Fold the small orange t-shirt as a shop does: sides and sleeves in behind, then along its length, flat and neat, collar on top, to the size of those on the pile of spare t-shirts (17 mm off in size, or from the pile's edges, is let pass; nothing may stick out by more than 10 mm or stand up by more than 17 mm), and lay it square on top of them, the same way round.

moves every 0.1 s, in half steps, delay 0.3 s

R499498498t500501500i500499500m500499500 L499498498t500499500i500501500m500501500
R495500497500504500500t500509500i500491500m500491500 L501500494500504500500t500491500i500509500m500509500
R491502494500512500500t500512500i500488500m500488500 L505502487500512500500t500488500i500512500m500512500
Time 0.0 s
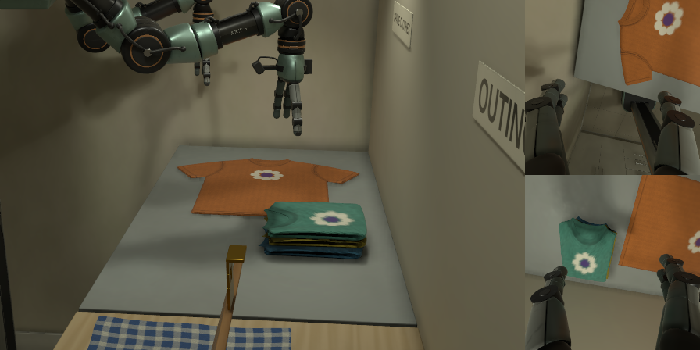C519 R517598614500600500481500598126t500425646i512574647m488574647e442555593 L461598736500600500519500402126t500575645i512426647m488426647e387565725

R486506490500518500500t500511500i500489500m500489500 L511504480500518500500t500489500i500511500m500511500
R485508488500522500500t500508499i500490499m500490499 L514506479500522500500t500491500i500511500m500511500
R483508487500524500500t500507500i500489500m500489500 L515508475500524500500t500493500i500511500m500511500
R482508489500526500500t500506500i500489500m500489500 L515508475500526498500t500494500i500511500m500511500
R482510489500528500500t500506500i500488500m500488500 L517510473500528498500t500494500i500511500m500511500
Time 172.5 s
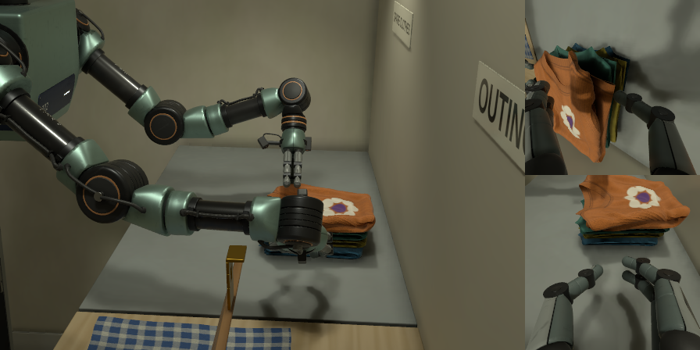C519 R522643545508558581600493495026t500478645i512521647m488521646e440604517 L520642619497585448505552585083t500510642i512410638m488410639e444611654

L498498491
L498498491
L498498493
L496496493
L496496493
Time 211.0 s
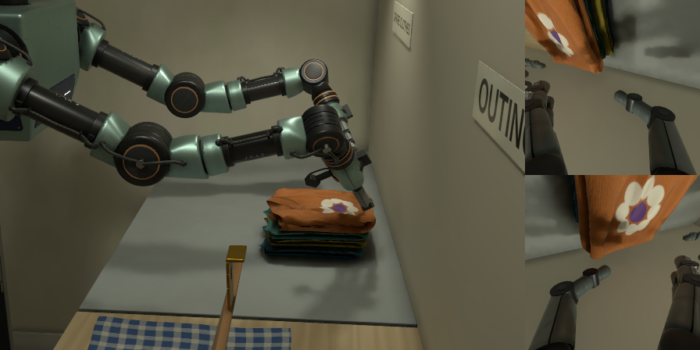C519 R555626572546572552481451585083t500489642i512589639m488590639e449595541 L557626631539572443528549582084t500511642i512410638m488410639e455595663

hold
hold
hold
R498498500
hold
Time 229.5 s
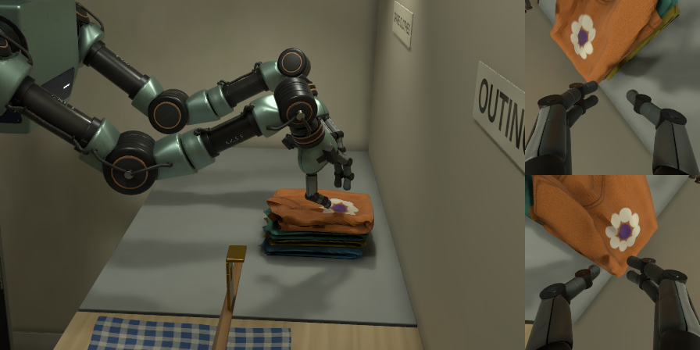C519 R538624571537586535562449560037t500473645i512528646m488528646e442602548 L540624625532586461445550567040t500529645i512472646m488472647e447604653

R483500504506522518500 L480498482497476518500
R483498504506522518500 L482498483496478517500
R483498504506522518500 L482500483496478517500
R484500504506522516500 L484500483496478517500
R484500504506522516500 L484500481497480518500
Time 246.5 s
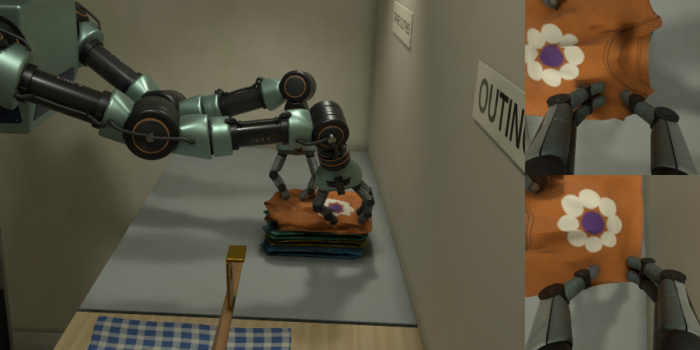C519 R546638573524590535597476494038t500472645i512528647m488527646e452585547 L521637605499598479400500506020t500519645i512482646m488483646e446599633

R496482499 L498482500t500499500i500501500m500501500
R496478499 L498478500t500495498i500503499m500504499
R496474499t500501500 L498476500t500493498i500505499m500506499
R496472501 L498472501
R498470501 L496470501t500503502i500498501m500498501
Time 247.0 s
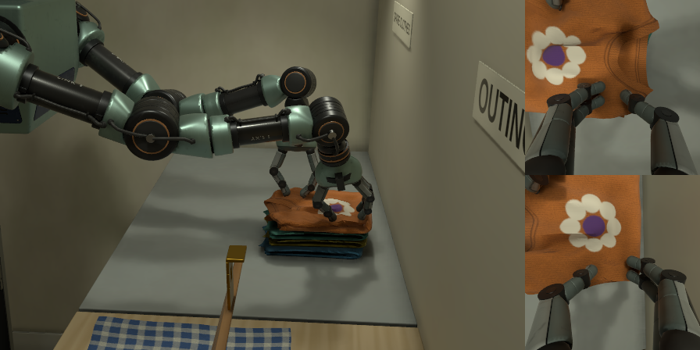C519 R546635573524590535597476494041t500470646i512528647m488527646e452585547 L522635605499598479400500506020t500519645i512482646m488482646e446598633

R496478501 L498478500
L498490500
hold
Lt500501500
Rt500498500i500503500m500503500 Lt500503500i500497500m500497500
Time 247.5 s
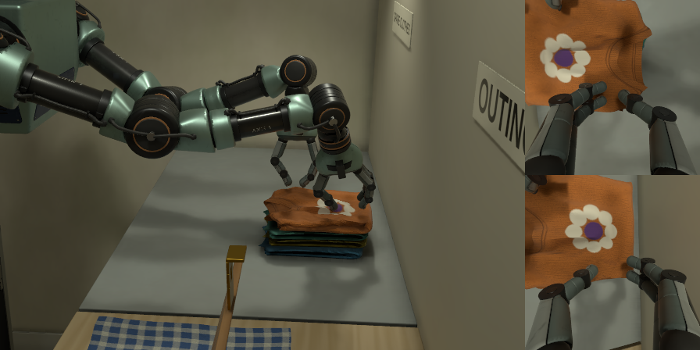C519 R546629573525590535597476494040t500470646i512528647m488527646e452584548 L522629605499598479400500506017t500517645i512483646m488484646e447596633

R496486499t500489500i500512500m500512500 L497488503t500512500i500489500m500488500
R494474499t500481500i500520500m500520500 L499476504t500519500i500481500m500480500
R491468496t500475500i500526500m500526500 L500470506499500498500t500525500i500475500m500474500
R487472495500500502500t500475500i500526500m500528500 L502470507t500527500i500472500m500472500
R484474492i500519499 L503472511497500497500t500528500i500471500m500472500
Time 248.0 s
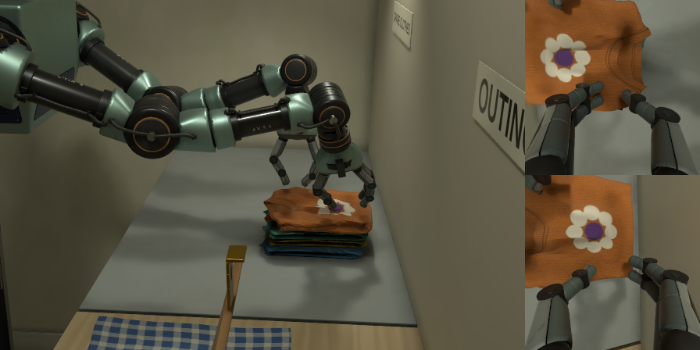C519 R546628573524590535597476494051t500465646i512533647m488533647e452584548 L522628605499598479400500506030t500525646i512477647m488477647e448596633

R484474492500500502500t500487499i500511499 L507474514497500497500t500521499i500478499m500478499
R480476489499500504500 L508478517495500497500t500513499m500487499
R480476489501500504500 L510478519495500497500i500494499
R478478488t500499500 L509480521495500495500
R474480487501500504500t500501500 L511480521493502494500
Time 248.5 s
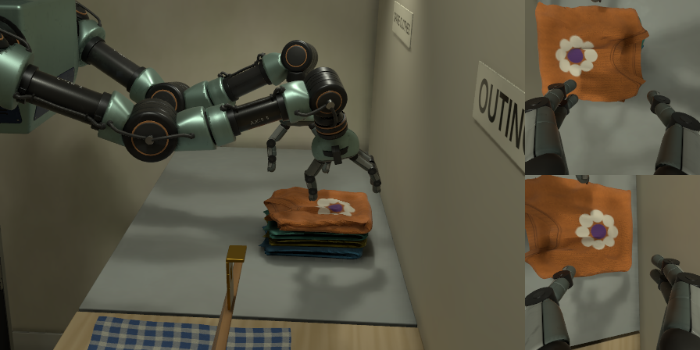C519 R543621571523591535597477494110t500436646i512563647m488564647e452586547 L523621607501597477400503506105t500562646i512440647m488439647e449594635

R473482485 L511482521493502494500
R475484485499500504500 L513482522493500494500
R477486486499500504500 L513486522493500496500
R477488486501500504500 L511488521495500497500
R477488486501500504500 L511490521495500495500
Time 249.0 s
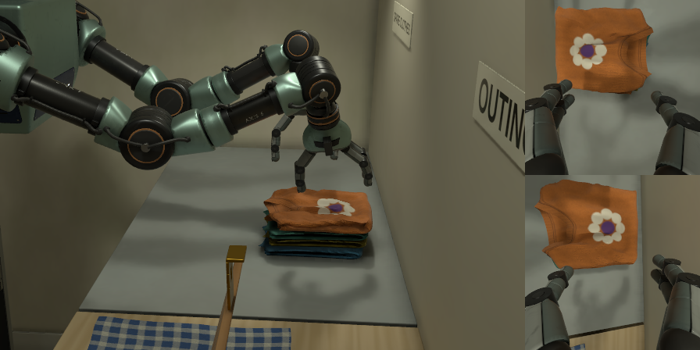C519 R538616568520591535598480494112t500435646i512564647m488564647e450589546 L527616612505596471400508506112t500565645i512436646m488436646e452593640

R477490486501498504500 L510490517495500495500
R478490488 L508492517495500497500
R482492489499500504500 L506492516495500497500
R485494492 L505494514495500497500
R487494493500500502500 L505494512497500497500
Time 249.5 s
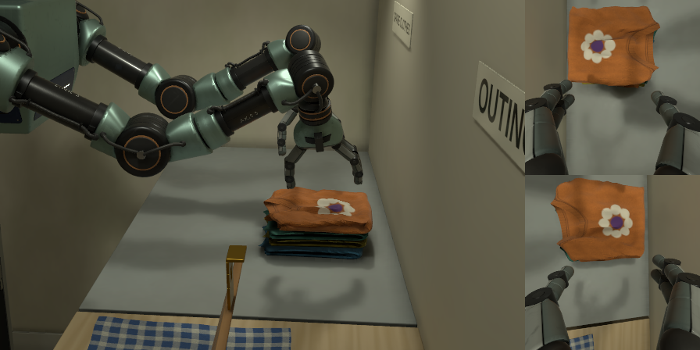C519 R532614564517592536599484495112t500435646i512564647m488564647e449592544 L531614618509594467401512506112t500565645i512436646m488436646e453593645

R491496496 L502496507
R493496496 L501496502
hold
hold
L496498501
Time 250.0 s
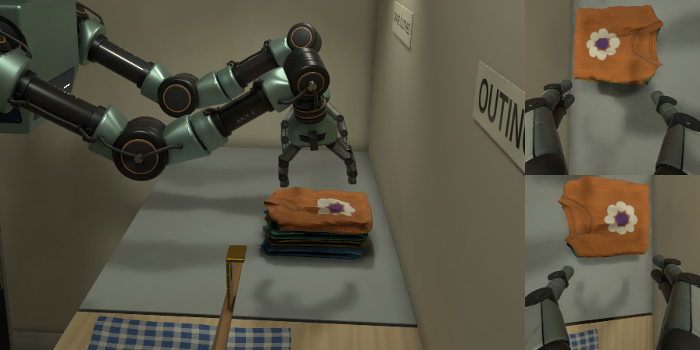C519 R529613562516592535599485494112t500435646i512564647m488564647e448593542 L532613620511593464401514506112t500565645i512436646m488436646e454592648

hold
hold
L497500495499500498500
L498502491
L499502487
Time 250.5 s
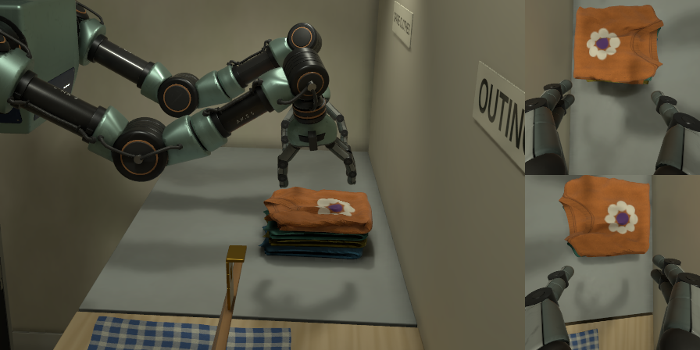C519 R529613562515592535599486495112t500435646i512564647m488564647e448594542 L533613620511593464401514505112t500565645i512436646m488436646e454592648

L498504485
L498506483
L498508483500500498500
L498508483
L498510483500500498500
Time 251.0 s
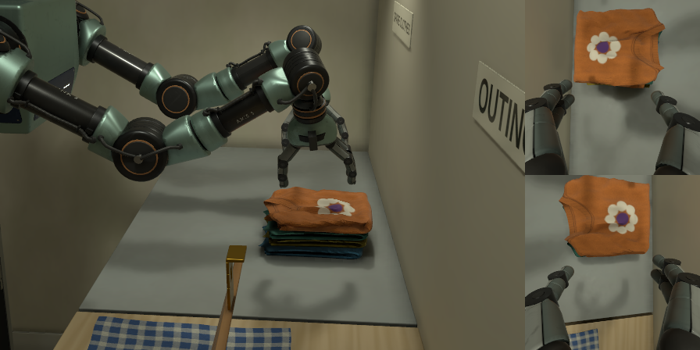C519 R529613562515592535599486495112t500435646i512564647m488564647e448594542 L533614617512592463401515505112t500565645i512436646m488436646e453593647

L498514483
L498516485
L497516487500500498500
L499518487
L499518487499500498500
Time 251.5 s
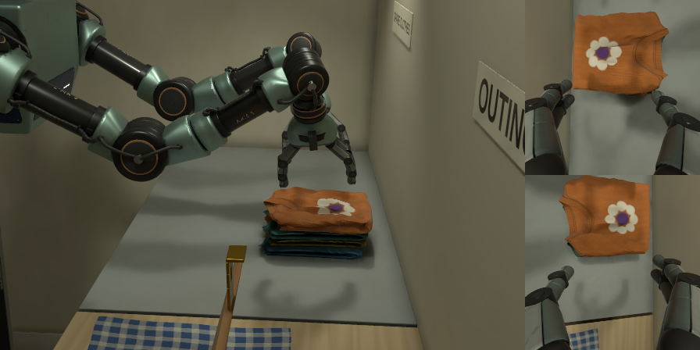C519 R529613562515592535599486495112t500435646i512564647m488564647e448594542 L533618613513592464401516506112t500565645i512436646m488436646e452594644

L497520489
L496522491
L498524493500500498500
L500522494
L497522495
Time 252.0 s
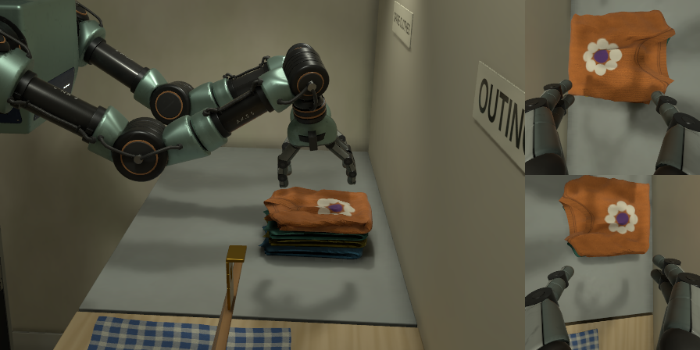C519 R529613562515592535599486495112t500435646i512564647m488564647e448594542 L533622610514592463402517505112t500565645i512436646m488436646e451596642

L497522497
L497524497
L499520498
L499518498
L498516500
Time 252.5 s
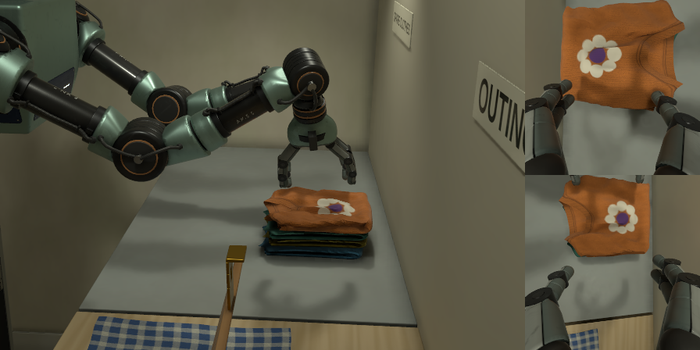C519 R529613562515592535599486495112t500435646i512564647m488564647e448594542 L533630608514592464402518506112t500565645i512436646m488436646e449598641

L496514501
L497508503
hold
L499498504
L499498506
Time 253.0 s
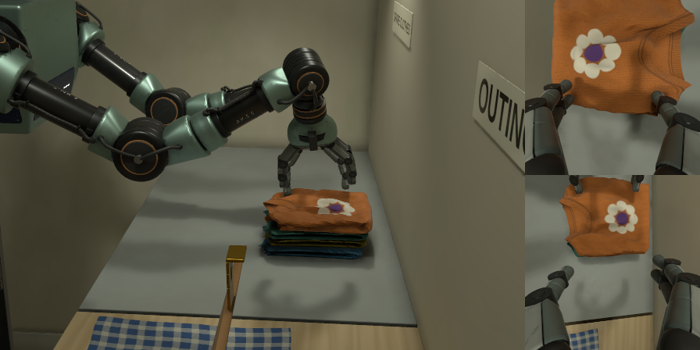C519 R529613562515592535599486495112t500435646i512564647m488564647e448594542 L533634608514592463402517505112t500565645i512436646m488436646e448599641

L498498508
L498498510
hold
L497498505
L497498503
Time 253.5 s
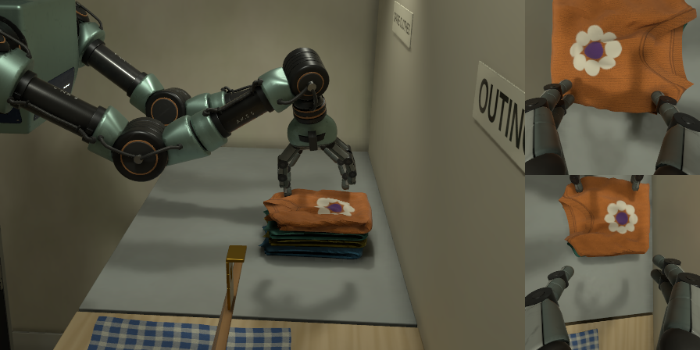C519 R529613562515592535599486495112t500435646i512564647m488564647e448594542 L534635609514592463402518505112t500565645i512436646m488436646e448600642

hold
hold
L500498502
L500500502
L499500504
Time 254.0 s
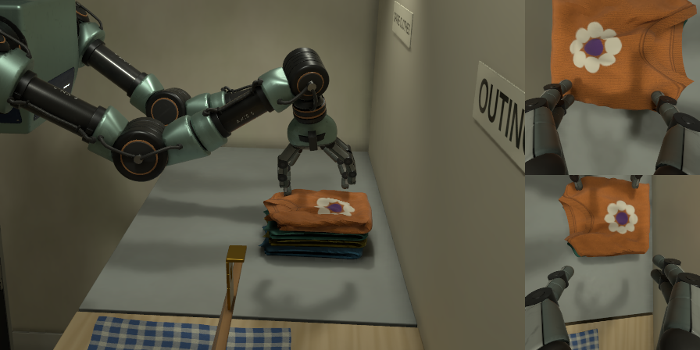C519 R529613562515592535599486495112t500435646i512564647m488564647e448593542 L533635610514592463402518505112t500565645i512436646m488436646e448600643

L499500504
L499500504
hold
hold
hold
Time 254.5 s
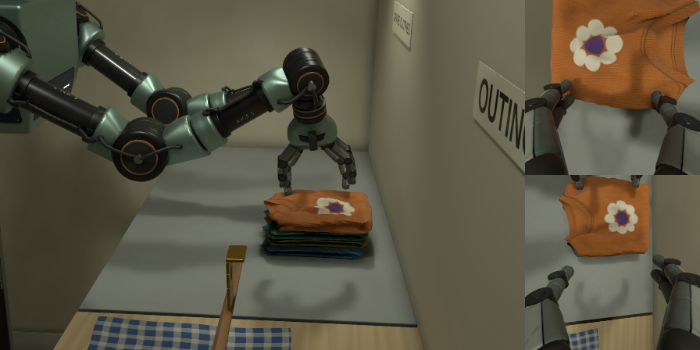C519 R529613562515592535599486495112t500435646i512564647m488564647e448593542 L534635611514592463402518505112t500565645i512436646m488436646e448600643

L498496500
L498490500
L498486500
L498482501
L496478501
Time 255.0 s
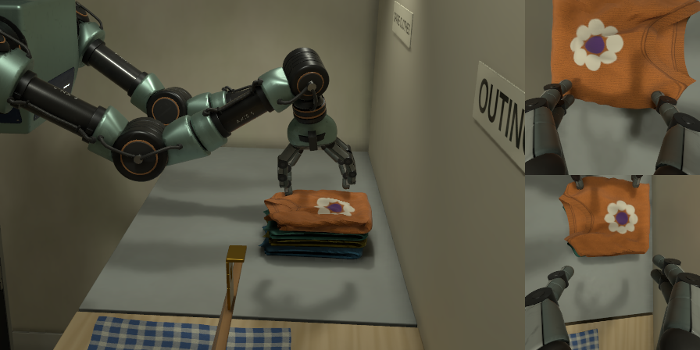C519 R529613562515592535599486495112t500435646i512564647m488564647e448593542 L534635611514592463402518505112t500565645i512436646m488436646e448600643

L496474501
L498468501
L500462502
L497462505
L496466509
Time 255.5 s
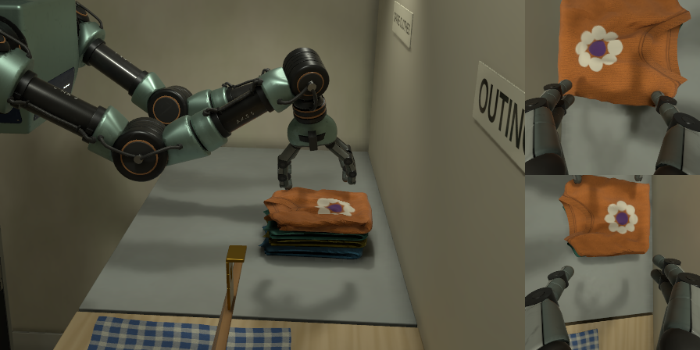C519 R529613562515592535599486495112t500435646i512564647m488564647e448594542 L534630611514592464402518505112t500565645i512436646m488436646e449599643

L495468513500500502500
L496468515
L496470517500500502500
L496472517501500502500
L494476517
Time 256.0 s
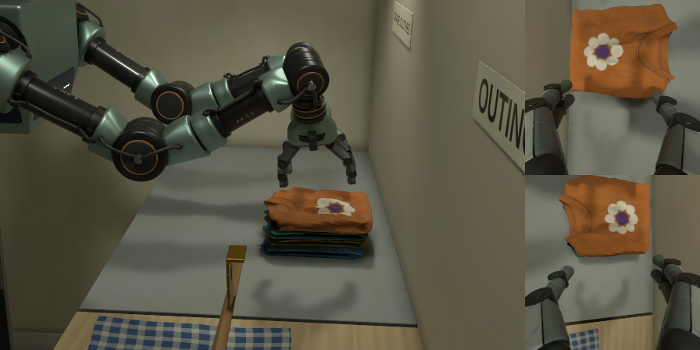C519 R529613562515592535599486495112t500435646i512564647m488564647e448594542 L534622613514592463402517505112t500565645i512436646m488436646e451596644

L494478517500500502500
L496482517
L496484515500500502500
L495488513
L496488509
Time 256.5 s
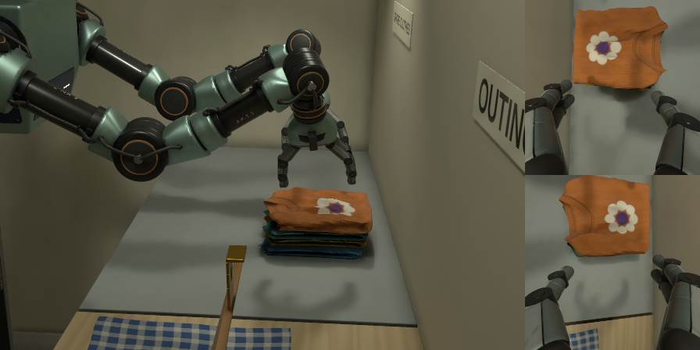C519 R529613562515592535599486495112t500435646i512564647m488564647e448594542 L533615617512592463401515505112t500565645i512436646m488436646e453594646

L498492508
L497494505
hold
hold
hold
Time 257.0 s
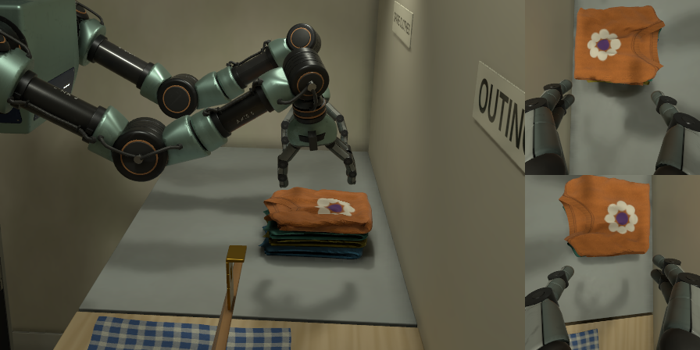C519 R529613562515592535599486495112t500435646i512564647m488564647e448594542 L533613620512592463401515505112t500565645i512436646m488436646e454593648

R490494498500500494500t500491500i500509500m500508500 L491496504500500494500t500507500i500493500m500492500
R483492496500500485500t500494501m500509500 L484492506500500485500t500507501i500492501m500492501
R475492494499500481500t500493500i500508500m500508500 L477490509499500481500i500492500m500492500
R473490493499500479500t500496500i500503500 L475488510499500479500t500505500i500496500m500496500
R471488491499500481500 L472490511499500479500
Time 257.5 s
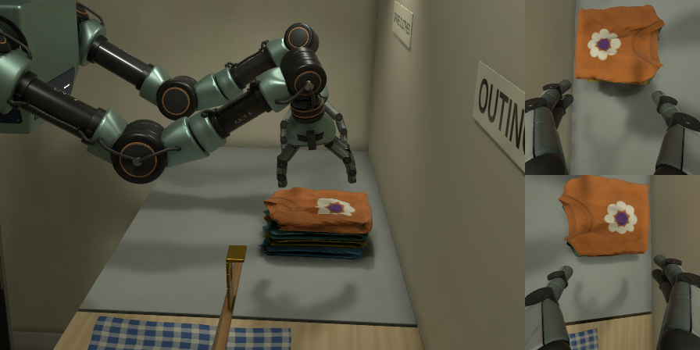C519 R529612562518592535598483495121t500430646i512569647m488569647e448595542 L532613621514592463402517505119t500569645i512432646m488432646e453594649

R471488491499500481500 L472490513499500481500
R470488490499500481500 L472488513499500481500
R468488490499500479500 L469486515499500479500
R466486489499500479500 L467486516499502479500
R466486489499500479500 L465486516499502481500
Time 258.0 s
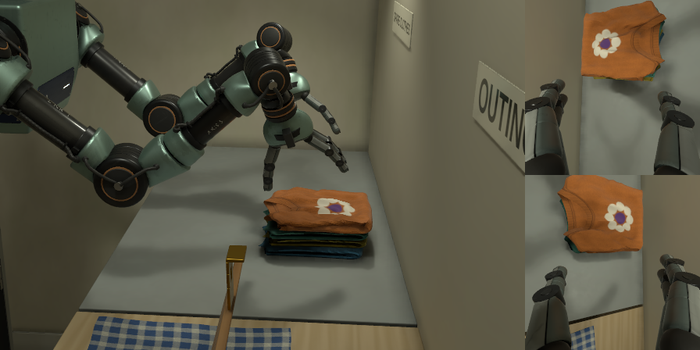C519 R523610560533588534594467495126t500424646i512574646m488574647e439606542 L527610623530588463406534505126t500575646i512426646m488426646e445606649

R466486487499500481500 L467486514499500481500
R466488487499500481500 L467486514499500481500
R466486489499500481500 L467486514499500481500
R466486489499500481500 L467488516499500481500
R466486489500500484500 L469488517500500484500
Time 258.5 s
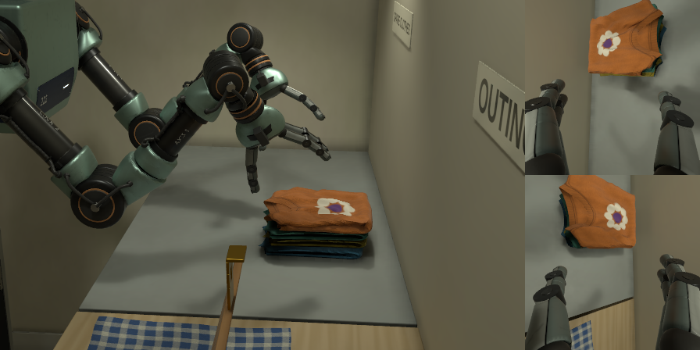C519 R514606556550580533585448495126t500424646i512574646m488574647e430616540 L518607628547580461415552505126t500575646i512426646m488426646e435615652

R468488490500500484500 L469488515500500484500
R470488490500500484500 L472488513500500484500
R472490489500500485500 L472488511498500485500
R473490491499500487500 L474488512497500487500
R475490492499500487500 L477490511499500487500
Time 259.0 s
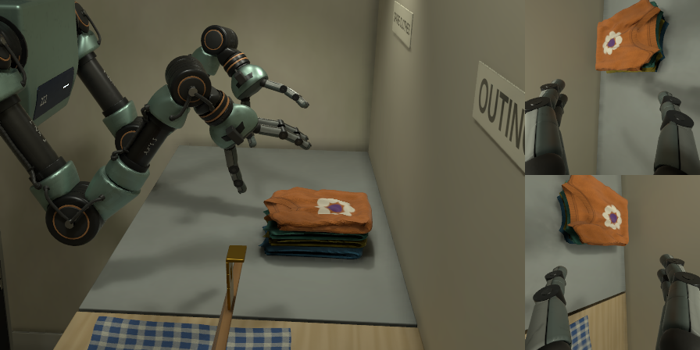C519 R507603554562572533577436495126t500424646i512574646m488574647e420623536 L511604631558572461423564505126t500575646i512426646m488426646e426622657

R479490493499500489500 L481492512501500490500
R483492494500500492500 L483492508500500492500
R488496497 L489496503
R494498499 L496498501
hold
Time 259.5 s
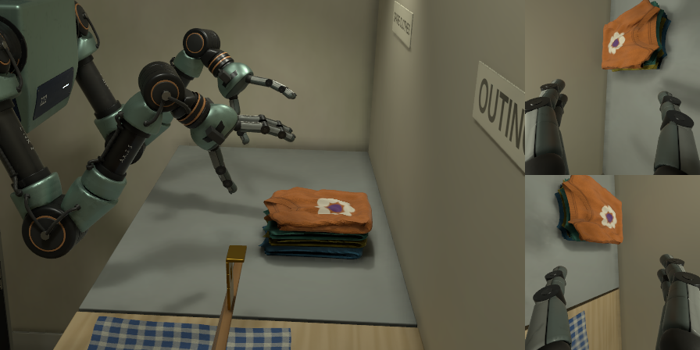C519 R500601551570563532568427496126t500424646i512574646m488574647e411626530 L505601635567564461432573504126t500575646i512426646m488426646e418626663

hold
hold
hold
hold
hold
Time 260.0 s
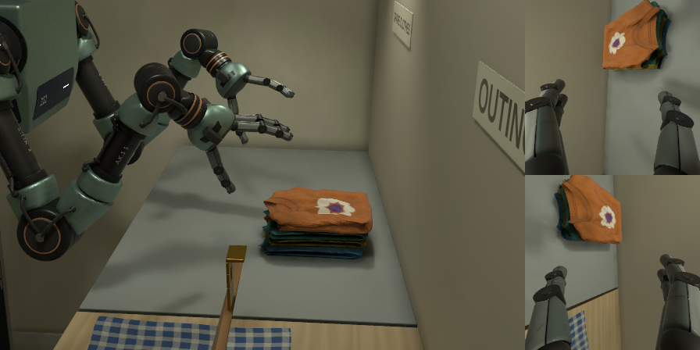C519 R499601551571563532567426495126t500424646i512574646m488574647e409627528 L504601635567563461433574504126t500575646i512426646m488426646e417627665

hold
hold
hold
hold
hold
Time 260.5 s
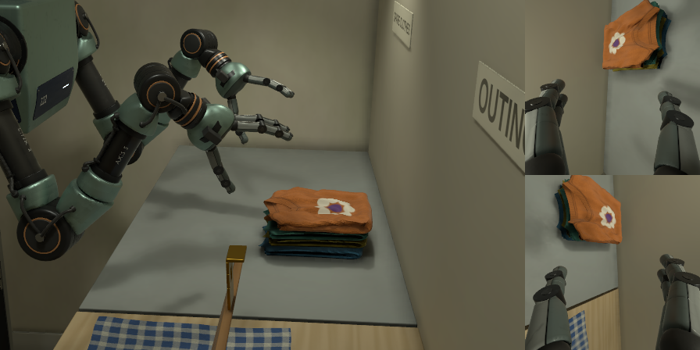C519 R499601551571563532567426495126t500424646i512574646m488574647e409627528 L504601635567563461433574504126t500575646i512426646m488426646e417627665

hold
hold
hold
hold
hold
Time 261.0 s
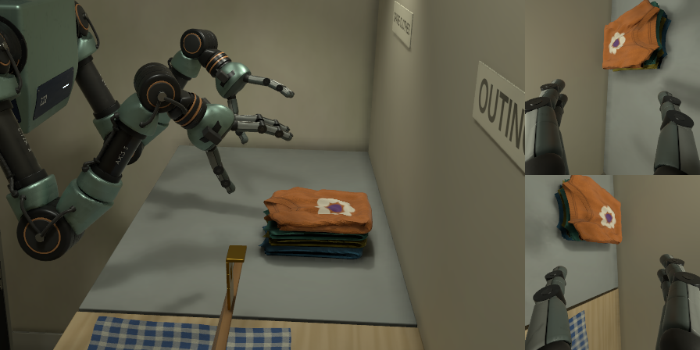C519 R499601551571563532567426495126t500424646i512574646m488574647e409627528 L504601635567563461433574504126t500575646i512426646m488426646e417627665

done
